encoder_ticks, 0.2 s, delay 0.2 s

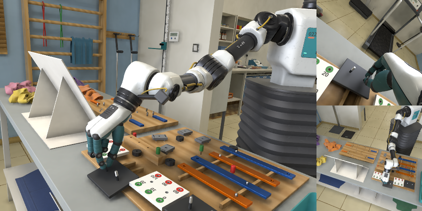R joints 40 44 45 20 -56 23, 500 -696 44, 0 0 -100, 67 -74 0, 0, tips 14 40 124, 16 54 125, 6 44 69, -10 40 61, -21 40 55. Torso joints 332. Base. Camera 995 -584 315, -97 0 -24, -1 100 7
2500,2544,2560,2271,1409,2308,0,14,40,124,16,54,125,6,44,69,-10,40,61,-21,40,55,332,0,0,2048

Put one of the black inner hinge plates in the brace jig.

2471,2562,2607,2290,1386,2322,0,17,56,117,19,38,118,6,44,64,-10,40,58,-21,41,52,332,0,0,2048
